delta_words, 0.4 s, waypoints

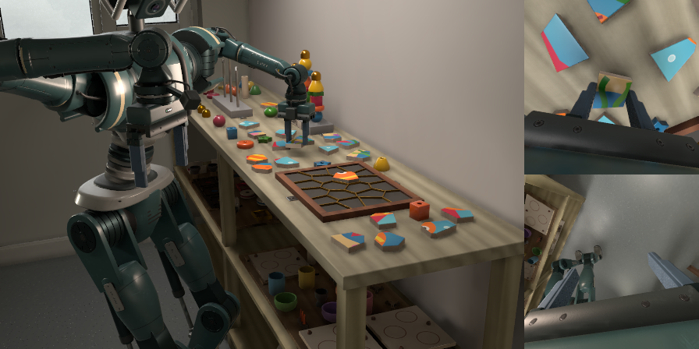R -184 337 999, 0 100 0, -44 0 -90, 110. L 95 548 1874, 1 100 0, 87 -1 -49, 47. Base. Camera 597, -1 33 94, 100 3 0

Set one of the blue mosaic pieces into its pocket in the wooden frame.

R right 0 L right 13 up 40 near 93 ccw 30 close 3 B500500500
